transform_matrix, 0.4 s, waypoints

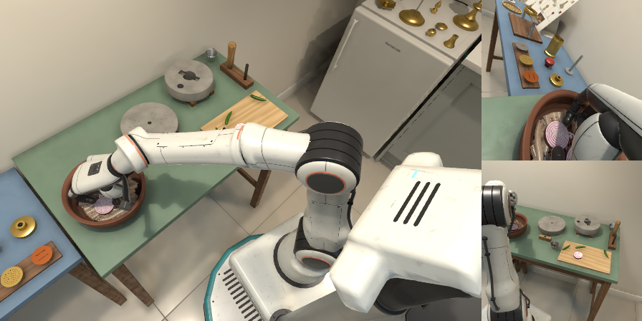R 478 424 32, 0 -1 -100, 57 82 -1, 26, tips 23 34 157, 24 98 156, 9 64 89, -14 60 80, -31 60 72. Base. Camera 8 381 886, 39 -37 -84, -55 -83 11
matrix: -0.824 0.566 -0.002 0.478 0.566 0.824 -0.012 0.424 -0.006 -0.011 -1.000 0.032; gripper: 0.026; thumb: 0.023 0.034 0.157; index: 0.024 0.098 0.156; middle: 0.009 0.064 0.089; ring: -0.014 0.060 0.080; little: -0.031 0.060 0.072
base: 0.000 0.000 0.000

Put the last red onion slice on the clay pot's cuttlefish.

matrix: -0.824 0.567 -0.002 0.480 0.567 0.824 -0.011 0.423 -0.005 -0.010 -1.000 0.035; gripper: 0.031; thumb: 0.020 0.030 0.161; index: 0.022 0.104 0.162; middle: 0.009 0.063 0.096; ring: -0.014 0.059 0.082; little: -0.031 0.060 0.076
